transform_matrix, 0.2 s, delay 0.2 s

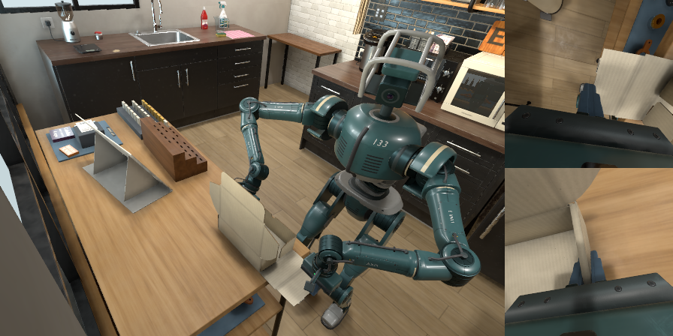R 497 -222 26, 54 2 -84, 2 -100 -1, 9. L 482 184 40, 0 -3 -100, 1 -100 3, 0. Base. Camera 992 423 875, -53 -60 -60, -78 62 7
right matrix: 0.839 0.023 0.544 0.497 0.015 -1.000 0.019 -0.222 0.544 -0.008 -0.839 0.026; gripper: 0.009
left matrix: 1.000 0.008 -0.005 0.482 0.008 -1.000 -0.028 0.184 -0.005 0.028 -1.000 0.040; gripper: 0.000
base: 0.000 0.000 0.000

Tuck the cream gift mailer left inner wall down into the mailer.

right matrix: 0.824 0.022 0.566 0.498 0.014 -1.000 0.018 -0.224 0.566 -0.007 -0.824 0.019; gripper: 0.008
left matrix: 0.986 0.026 0.162 0.476 0.116 -0.813 -0.570 0.192 0.117 0.581 -0.805 -0.004
